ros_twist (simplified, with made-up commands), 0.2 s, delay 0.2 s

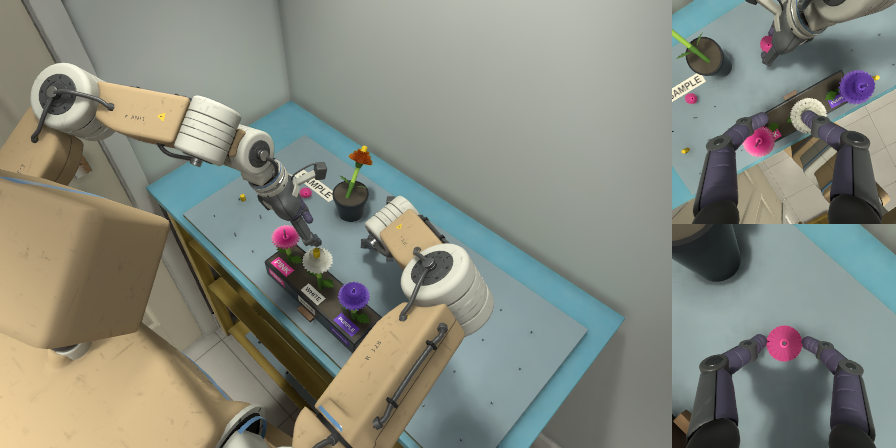R 580 -130 30, 45 21 -86, 43 -90 0, 40, tips 0 -28 146, 0 29 147. L 426 -40 210, 26 -24 -93, -67 -74 0, 39, tips 0 29 146, 0 -26 147. Base. Camera -19 -393 917, 52 35 -78, 52 -86 -4

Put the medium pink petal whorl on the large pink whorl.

right_twist: {linear: {x: 0.002, y: 0.000, z: 0.036}, angular: {x: 0.00, y: 0.00, z: 0.00}}
right_gripper: {position: 0.024}
right_thumb: {thumb_x: 0.000, thumb_y: 0.015, thumb_z: -0.001}
right_index: {index_x: 0.000, index_y: -0.024, index_z: -0.006}
left_twist: {linear: {x: 0.162, y: 0.133, z: -0.079}, angular: {x: -0.07, y: -0.10, z: 0.21}}
left_gripper: {position: 0.041}
left_thumb: {thumb_x: 0.000, thumb_y: 0.000, thumb_z: 0.000}
left_index: {index_x: 0.000, index_y: 0.000, index_z: 0.000}
cmd_vel: {linear: {x: 0.000, y: 0.000}, angular: {z: 0.00}}
